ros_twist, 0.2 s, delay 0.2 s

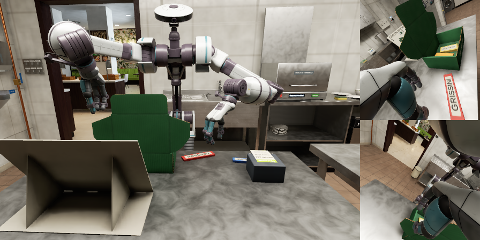R 680 -267 292, 1 0 -100, -100 -1 -1, 32, tips 21 32 153, 30 84 154, 5 84 154. L 569 221 125, 0 0 -100, -74 67 0, 56, tips 21 -19 153, 30 -96 154, 5 -96 154. Base. Camera 1434 117 453, -96 -6 -27, -6 100 -1

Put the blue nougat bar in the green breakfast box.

right_twist: {linear: {x: 0.000, y: 0.000, z: 0.000}, angular: {x: 0.00, y: 0.00, z: 0.00}}
right_gripper: {position: 0.032}
right_thumb: {thumb_x: 0.000, thumb_y: 0.000, thumb_z: 0.000}
right_index: {index_x: 0.000, index_y: 0.000, index_z: 0.000}
right_middle: {middle_x: 0.000, middle_y: 0.000, middle_z: 0.000}
left_twist: {linear: {x: -0.004, y: 0.199, z: -0.044}, angular: {x: 0.02, y: -0.01, z: 0.58}}
left_gripper: {position: 0.057}
left_thumb: {thumb_x: 0.000, thumb_y: 0.000, thumb_z: 0.000}
left_index: {index_x: 0.000, index_y: 0.000, index_z: 0.000}
left_middle: {middle_x: 0.000, middle_y: 0.000, middle_z: 0.000}
cmd_vel: {linear: {x: 0.000, y: 0.000}, angular: {z: 0.00}}
